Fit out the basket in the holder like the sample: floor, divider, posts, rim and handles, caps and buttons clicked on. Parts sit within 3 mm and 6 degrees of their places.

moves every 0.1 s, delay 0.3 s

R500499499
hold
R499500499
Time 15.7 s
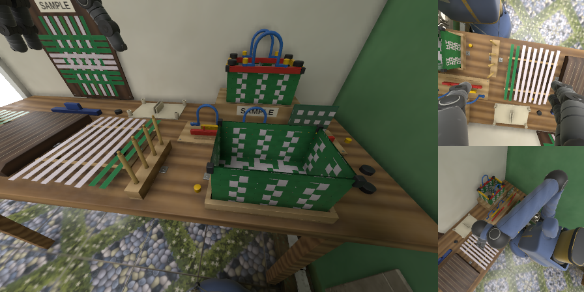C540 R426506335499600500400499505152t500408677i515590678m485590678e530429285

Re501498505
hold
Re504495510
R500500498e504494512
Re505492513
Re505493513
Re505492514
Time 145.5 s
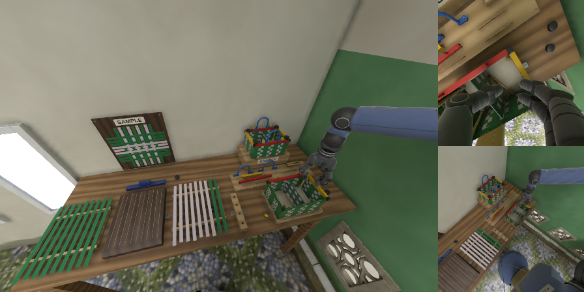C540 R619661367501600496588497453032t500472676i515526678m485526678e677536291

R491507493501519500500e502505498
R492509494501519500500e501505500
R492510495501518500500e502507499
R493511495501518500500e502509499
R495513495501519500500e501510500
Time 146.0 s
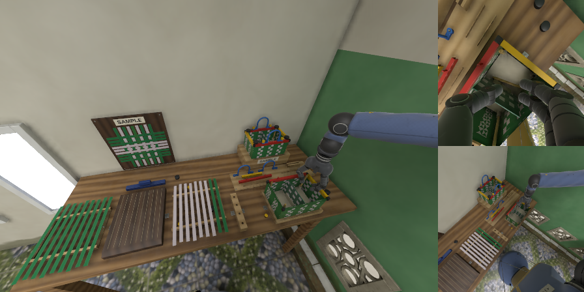C540 R614666364500600497566498425032t500472676i515526678m485526678e678539290

R496513497502519500500e502509498
R496514498502519500500e500509501
R497514497501517500500
R498510499501513500500
R499506499501507500500
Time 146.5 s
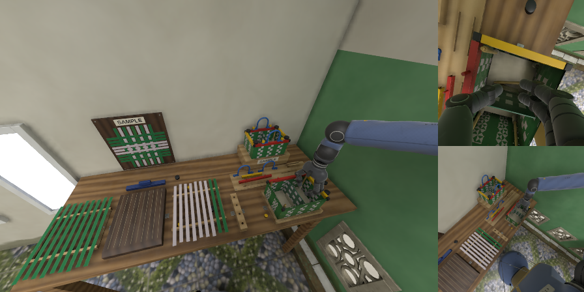C540 R612672363500600499541499409032t500472676i515526678m485526678e678542291

hold
hold
hold
hold
R498509498
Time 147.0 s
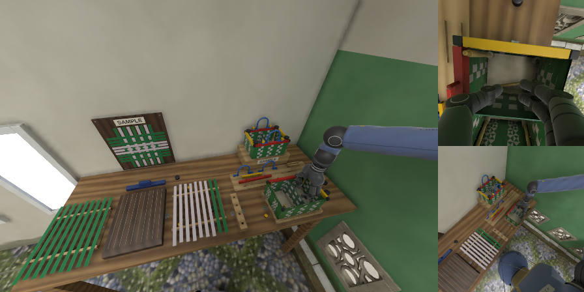C540 R612677363500600500526500403032t500472676i515526678m485526678e678545291

R496520496e498516505
R495526496e499523504
R495523496e499519503
R496517497e499514502
R496511497500501500500
hold
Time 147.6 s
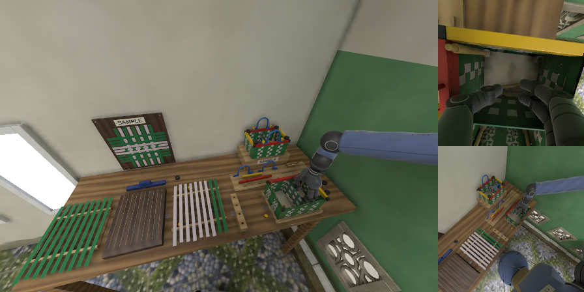C540 R611684362500600500526500403032t500472676i515526678m485526678e677550293

R498500499
hold
hold
hold
R499500499
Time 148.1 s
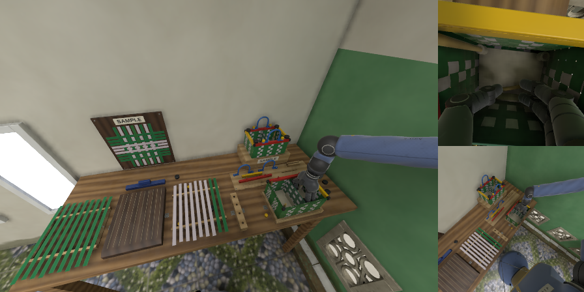C540 R610688361500600500525500403032t500472676i515526678m485526678e677552294

R498502499
R497502499
R497502499
R498502498501499499500
R498503498
R498502499
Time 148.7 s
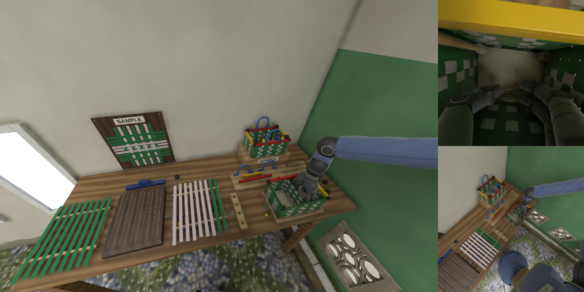C540 R609689361500600500525500403032t500472676i515526678m485526678e677553295

R499502499
R499502499
R499502499
R499502499
R499502499
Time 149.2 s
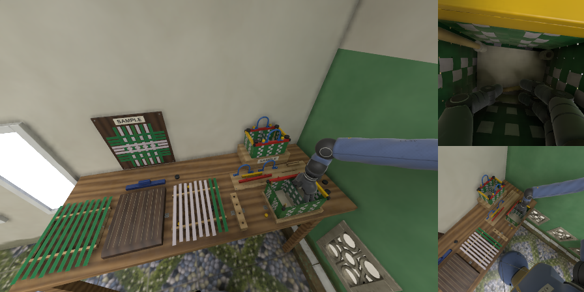C540 R609691361501600500526500403032t500472676i515526678m485526678e676554295

R499502499
R499502499
R499501499
hold
hold
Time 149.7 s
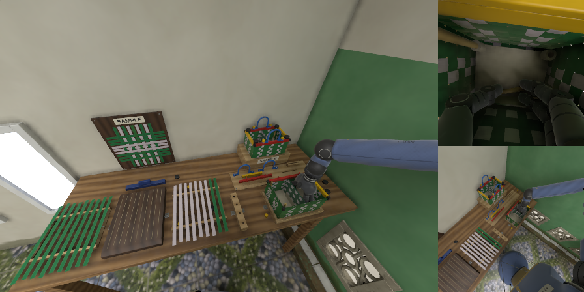C540 R609694361501600500526500403032t500472676i515526678m485526678e676555296

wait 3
R502499500
R504499501500499500500
R504498501500497500500
R504498501500495500500
R502498501
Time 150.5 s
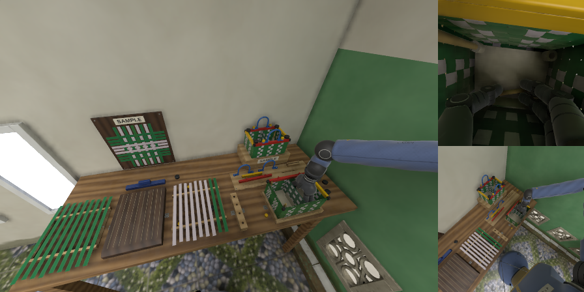C540 R610694361501600500526500403032t500472676i515526678m485526678e676555296

hold
hold
hold
hold
hold
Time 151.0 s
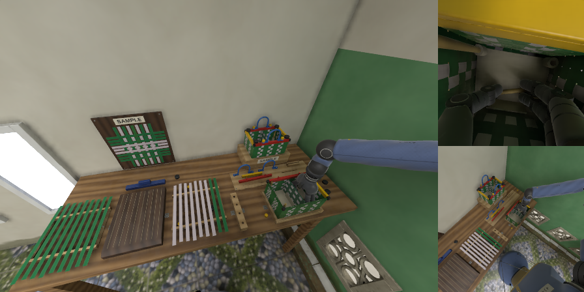C540 R611694362500600500530500405032t500472676i515526678m485526678e676555295

hold
R500499499500498500500t500504500i500495500m500495500
R502499500500494500500
R503498501500492500500t500504500
R504498501500491500500t500504500i500496500m500496500
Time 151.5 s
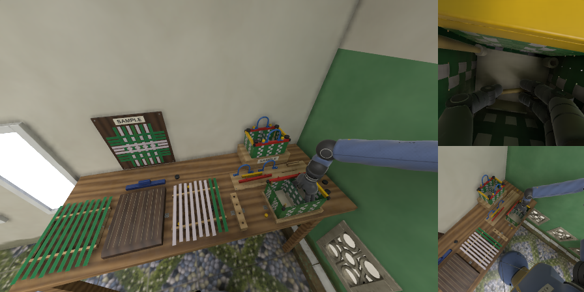C540 R611694362500600500531500405031t500472676i515526678m485526678e676555295

R504498501500490500500t500506499i500496499m500496499
R503499500500490500500t500502500i500498500m500498500
R502498500500491500500t500504499i500496499m500496499e502505497
R502498500500491500500t500510496i500492497m500492497
R503499501500491500500t500514494i500488496m500488496e503506496
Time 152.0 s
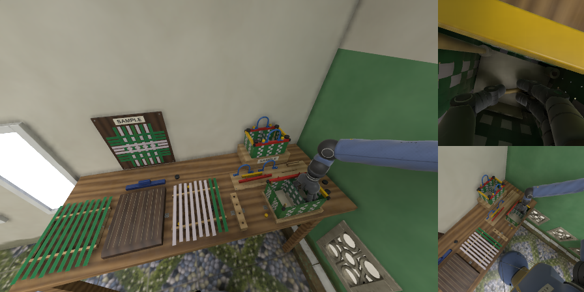C540 R614694363500600500547500412017t500480676i515519678m485519678e677554294

R502498501501490500500t500509497i500493498m500493498
R502498500500490500500t500501500i500499500m500499500
R502498500500490500500t500496502i500505502m500503501
R502499500500491499500t500493503i500506502m500505502
R498499499500504500500i500506502m500506502
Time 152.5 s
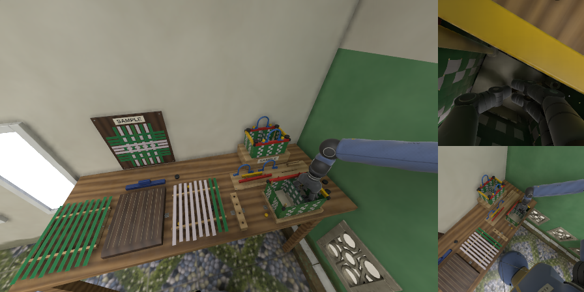C540 R615694363500600500560500420000t500490672i515509675m485511675e678556293

R497499498
Ri500502501
hold
hold
hold
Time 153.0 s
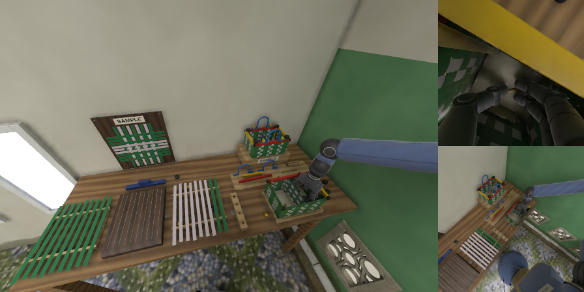C540 R615694363500600500561500421010t500484675i515516677m485516677e678556292

Rt500494502i500505501m500505502
hold
R499499499500500499500m500504501
Rm500502500
R499498500t500499500
R500498501
R501498502501498500500
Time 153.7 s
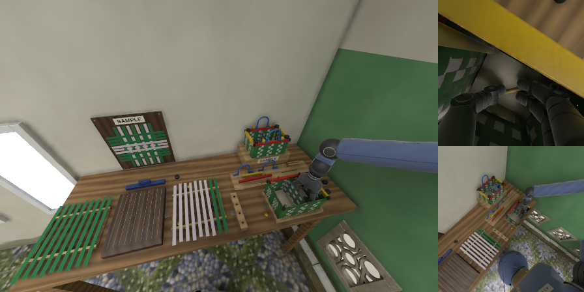C540 R615694363500600500561500421020t500478677i515521678m485521678e678556293

R501498501500497500500
R501498501500496500500
R501499501500496500500
R501499501500497500500
hold
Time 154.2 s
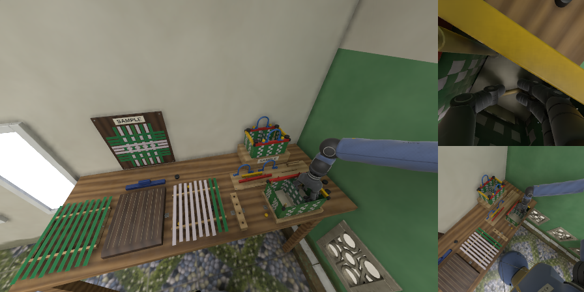C540 R616693364500600500564500423022t500477677i515522678m485521678e678556293

hold
hold
R498495499e499495501
R498492499501499500500
R497490499501500500500
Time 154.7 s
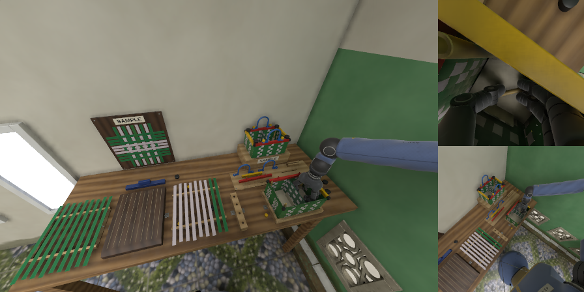C540 R617694365500600500566500425022t500477677i515522678m485521678e677556293

R497491497
R497487497500502500500
R496484497500503500500
R496479497
R497475497
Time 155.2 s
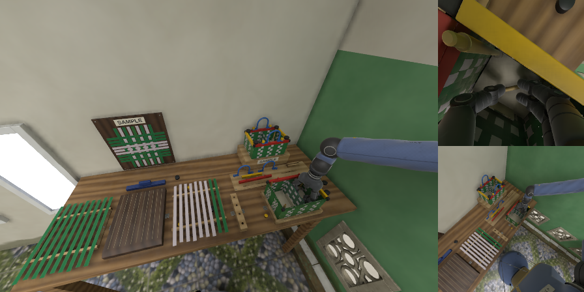C540 R616692364500600501566501425022t500477677i515522678m485521678e678556292

R499473497
R499472498
R499472498e501489496
R499472499499501499500
R498474499499507500500
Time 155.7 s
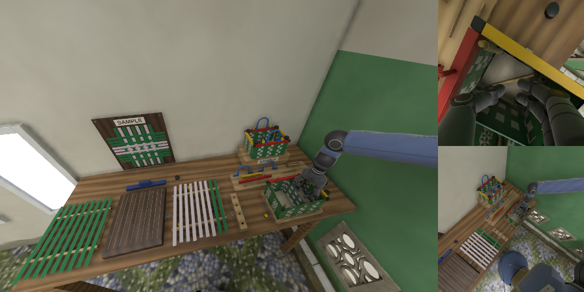C540 R615681363500600501564501423022t500477677i515522678m485521678e679552289

R499478498500513500500
R499479499500517500500
R499481498500517500500
R499482499500517500500
R499483499500517499500
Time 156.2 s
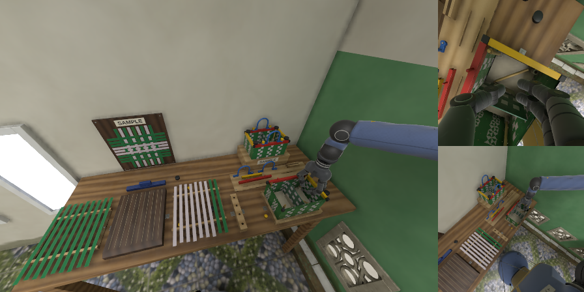C540 R615669363500600501554501416022t500477677i515522678m485522678e681549286

R499482499499517499500
R499482499499516500500
R499483499500514500500e501493496
R499485498500512500500e500490497
R499490499500507500500e499492499
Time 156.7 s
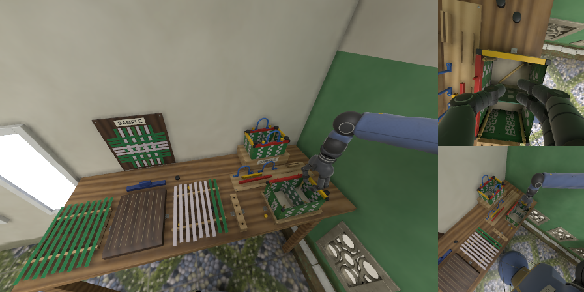C540 R615659363500600500523500403022t500477677i515522678m485522678e681546284

hold
hold
hold
Rt500499500
Rt500490504i500510503m500510503
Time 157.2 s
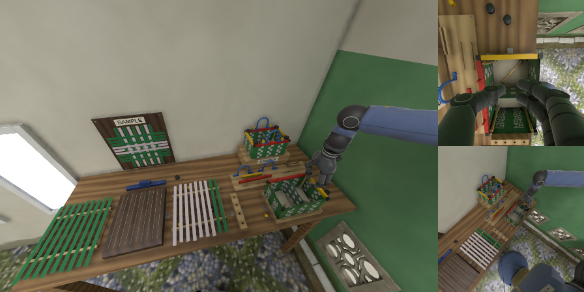C540 R615655363500600500512500401022t500477677i515522678m485522678e681542283

Rt500471507i500531506m500532506
Rt500446504i500552504m500552504
Rt500445498i500554498m500554498
Rt500456493i500540494m500540494
Rt500478493i500523494m500523494
hold
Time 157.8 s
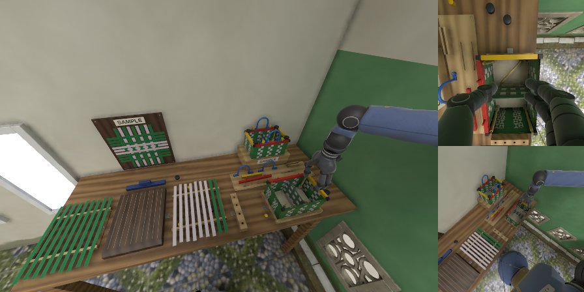C540 R615655363500600500512500401075t500451684i515548684m485549684e681542283

hold
R499498499500507500500t500503500i500497500m500497500
R499498499500513500500t500512500i500489500m500488500
R499498499500516500500t500513500i500489500
R498498499500516500500t500511499i500490499m500490499
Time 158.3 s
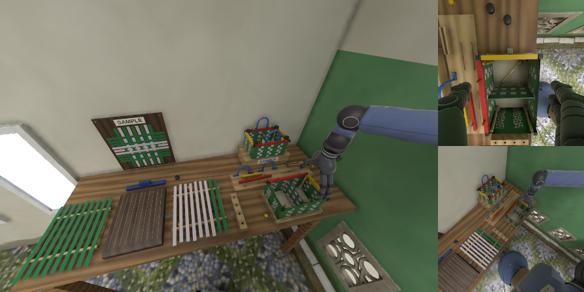C540 R615655363500600500512500401152t500408677i515590678m485590678e681542283

R498498499500517500500t500507499i500490499m500490499
R499498499500517499500t500506500i500489500m500489500
R499499499500517499500t500506500i500489500m500488500
R499499499500517500500t500506500i500488500m500488500e501498498
R499499499500518500500t500507500i500489500m500488500e501494498
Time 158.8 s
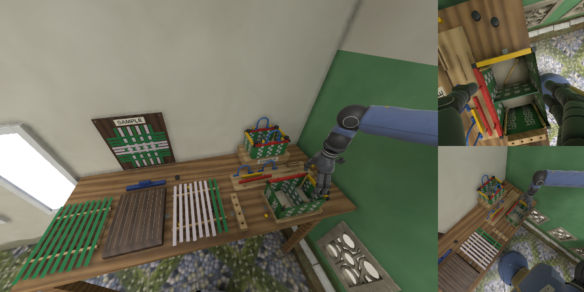C540 R615655363500600500485500401129t500423676i515575678m485574678e681543283

R499498499500518500500t500508500i500488500m500488500e500491499
R498498499500518500500t500508500i500488500m500488500
R499498499501518500500t500509500i500488499m500488497
R499498498500518500500t500509500i500488493m500488492
R499498498500519500500t500510500i500488488m500488487e500499499
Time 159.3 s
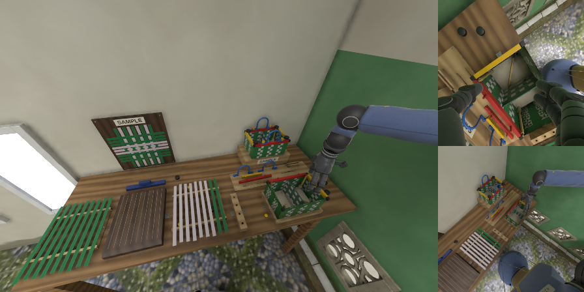C540 R615655363500600500454500411101t500433677i515558678m485557678e681540284

R499499499500519500500t500509500i500487484m500488485
R499498500500519499500t500510497i500489488m500489489
R499498499500519499500t500512490i500490493m500490494
R498498499500519500500t500512486i500490497m500491498
R499499499500519500500t500513485i500489499m500489499
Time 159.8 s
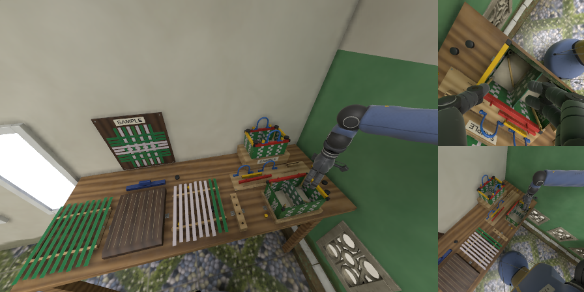C540 R615654363500600500427500432068t500447677i515538667m485537666e681540283

R499499499500519500500t500511490i500495500m500495500
R499498499501519500500t500508495i500495500m500495500
R498498499501519500500t500506499i500497500e501500498
R499499499500520500500t500505500
R498499499500520500500t500506500
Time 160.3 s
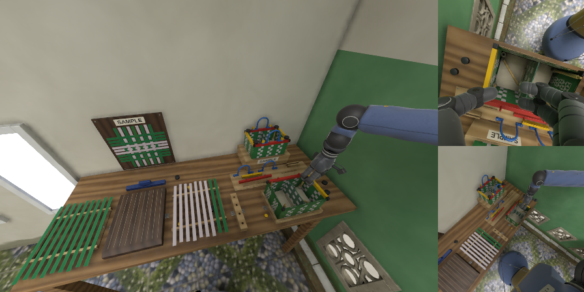C540 R615654363500600500408500461034t500466660i515523660m485523660e681541284

R499499499500520500500t500506500
R499498499500519500500t500505500
R499498499500519500500t500501500i500498500m500498500
R499498499500520500500t500504498i500496499m500495499
R499498499500520500500t500502499i500499499m500499499e501500498
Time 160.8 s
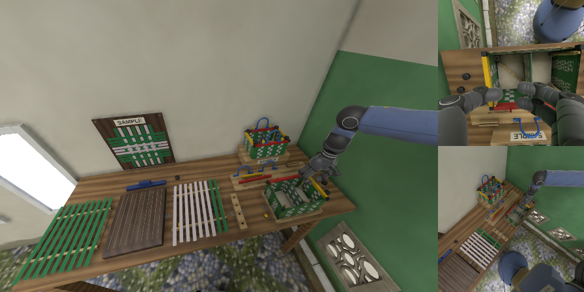C540 R615655363500600500400500496023t500475658i515520660m485520660e681542284

R499498499500519500500t500501500i500501500m500501500
R498498499500519500500
R499499499500520500500i500502501m500502501
R499499499500520499500t500500501
R499498499500520499500
